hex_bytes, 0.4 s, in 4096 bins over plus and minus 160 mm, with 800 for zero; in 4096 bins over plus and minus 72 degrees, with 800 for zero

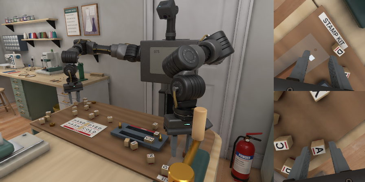R -412 391 1030, 0 100 1, -87 0 -50, 36. L 131 346 447, -4 100 -4, -99 -4 -13, 36. Base. Camera 433, -1 30 95, 100 2 0

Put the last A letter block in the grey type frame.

7FF8027F5800800800D43800800800800800800AB5800800800
